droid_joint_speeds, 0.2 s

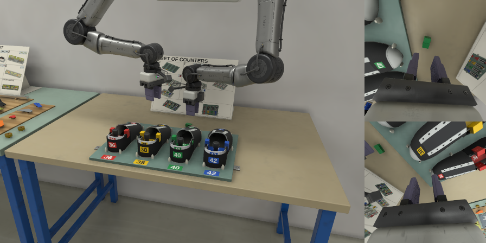R joints 3 46 -84 130 8 -84 20, 90 -161 174, 0 1 -100, 91 -42 -1, 30. L joints 15 8 -120 97 9 -83 16, -29 -20 80, 0 0 -100, -98 22 0, 30. Torso joints 612. Base. Camera 1134 217 538, -89 -22 -39, -24 97 2

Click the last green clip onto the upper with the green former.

[0.01, -0.01, 0.00, 0.00, 0.01, 0.00, 0.00, 0.68, 0.02, -0.03, -0.07, -0.15, -0.01, 0.14, -0.17, 0.68, 0.000, 0.000, 0.000, 0.00]
